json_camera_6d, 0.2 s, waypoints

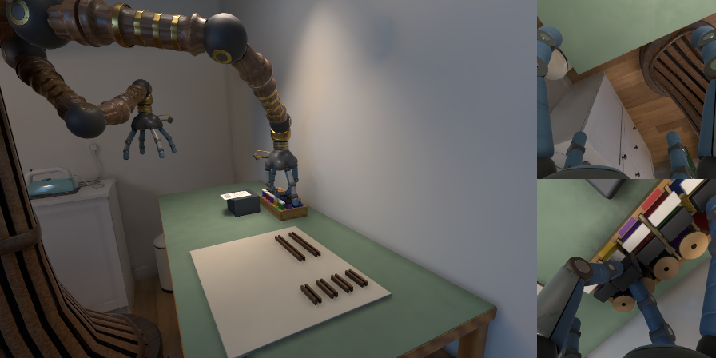R 56 55 1125, 4 95 31, 94 -14 32, 20, tips 0 -19 180, 124 0 173, -1 20 180, -124 0 173. L -541 -121 1284, 5 97 24, 70 13 -70, 195, tips 0 110 179, 110 0 179, 0 -110 179, -110 0 179. Base. Camera 409, -5 -97 -24
{"right": {"position": [0.056, 0.055, 1.125], "rotation": [-0.350, -0.274, 0.896, 0.936, -0.143, 0.322], "gripper": 0.020, "thumb": [0.000, -0.019, 0.180], "index": [0.124, 0.000, 0.173], "middle": [-0.001, 0.020, 0.180], "ring": [-0.124, 0.000, 0.173]}, "left": {"position": [-0.541, -0.121, 1.284], "rotation": [0.712, -0.199, 0.673, 0.700, 0.135, -0.701], "gripper": 0.195, "thumb": [0.000, 0.110, 0.179], "index": [0.110, 0.000, 0.179], "middle": [0.000, -0.110, 0.179], "ring": [-0.110, 0.000, 0.179]}, "base": [0.000, 0.000, 0.000]}

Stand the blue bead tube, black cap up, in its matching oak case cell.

{"right": {"position": [0.056, 0.048, 1.123], "rotation": [-0.350, -0.273, 0.896, 0.936, -0.144, 0.321], "gripper": 0.023, "thumb": [0.000, -0.021, 0.179], "index": [0.124, 0.000, 0.173], "middle": [-0.001, 0.022, 0.180], "ring": [-0.124, 0.000, 0.173]}, "left": {"position": [-0.541, -0.121, 1.284], "rotation": [0.712, -0.200, 0.673, 0.700, 0.134, -0.701], "gripper": 0.195, "thumb": [0.000, 0.110, 0.179], "index": [0.110, 0.000, 0.179], "middle": [0.000, -0.110, 0.179], "ring": [-0.110, 0.000, 0.179]}, "base": [0.000, 0.000, 0.000]}
